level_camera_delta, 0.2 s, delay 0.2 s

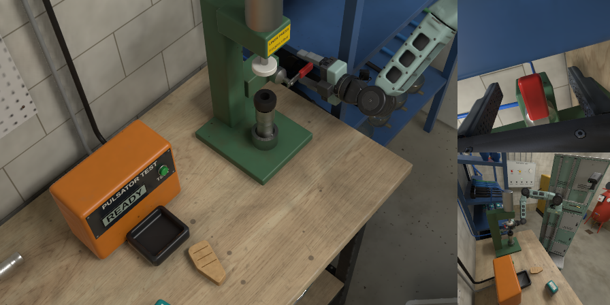R 134 1060 1065, -72 12 68, 9 99 -9, 77. Camera 1188, -4 80 60, 100 6 0

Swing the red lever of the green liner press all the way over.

R500501500500500500430
